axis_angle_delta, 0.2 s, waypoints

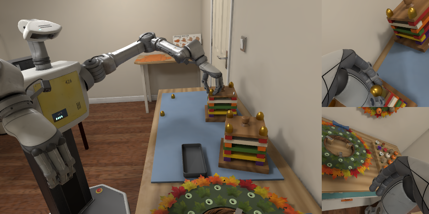R 544 -341 260, 0 0 -100, 98 -17 0, 30, tips 15 28 134, 25 73 135, 7 74 135, -11 74 132. L 667 442 171, -1 1 -100, -99 13 1, 18, tips 16 -33 134, 25 -68 135, 7 -68 136, -12 -63 132. Base. Camera 928 -536 558, -46 79 -42, 88 47 -8

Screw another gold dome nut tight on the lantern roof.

right position: 0.0 0.0 0.0; rotation: 0.93 -0.30 -0.21 0.1; gripper: 3.1; thumb: 0.0 0.0 0.0; index: 0.0 0.0 0.0
left position: 0.0 -0.1 0.0; rotation: -0.02 0.00 -1.00 44.6; gripper: 0.4; thumb: 0.1 -1.4 -0.4; index: -0.1 0.8 -0.2; middle: 0.0 0.6 -0.2; ring: 0.0 -0.1 0.0
base: 0.0 0.0 0.0
